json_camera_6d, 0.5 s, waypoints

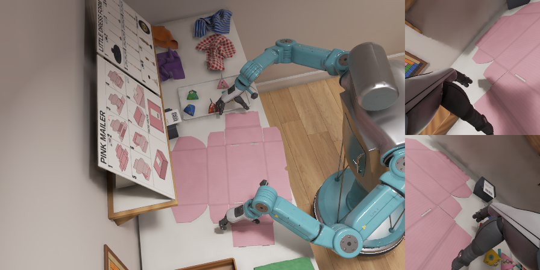R 135 -109 1724, 23 58 78, -97 14 19, 96, tips 15 -12 123, 21 106 124, 4 106 125. L 137 315 1421, 22 57 79, 97 -14 -18, 96, tips 15 12 123, 21 -106 124, 4 -106 125. Base. Camera 2213, -12 -58 -80
{"right": {"position": [0.135, -0.109, 1.724], "rotation": [-0.001, 0.802, -0.598, -0.972, 0.139, 0.188], "gripper": 0.096, "thumb": [0.015, -0.012, 0.123], "index": [0.021, 0.106, 0.124], "middle": [0.004, 0.106, 0.125]}, "left": {"position": [0.137, 0.315, 1.421], "rotation": [-0.010, -0.811, 0.586, 0.975, -0.139, -0.176], "gripper": 0.096, "thumb": [0.015, 0.012, 0.123], "index": [0.021, -0.106, 0.124], "middle": [0.004, -0.106, 0.125]}, "base": [0.000, 0.000, 0.000]}

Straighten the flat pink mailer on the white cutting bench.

{"right": {"position": [0.133, -0.103, 1.721], "rotation": [0.002, 0.802, -0.597, -0.974, 0.138, 0.182], "gripper": 0.096, "thumb": [0.015, -0.012, 0.123], "index": [0.021, 0.106, 0.124], "middle": [0.004, 0.106, 0.125]}, "left": {"position": [0.137, 0.315, 1.421], "rotation": [-0.010, -0.813, 0.582, 0.975, -0.137, -0.175], "gripper": 0.096, "thumb": [0.015, 0.012, 0.123], "index": [0.021, -0.106, 0.124], "middle": [0.004, -0.106, 0.125]}, "base": [0.001, 0.000, 0.000]}
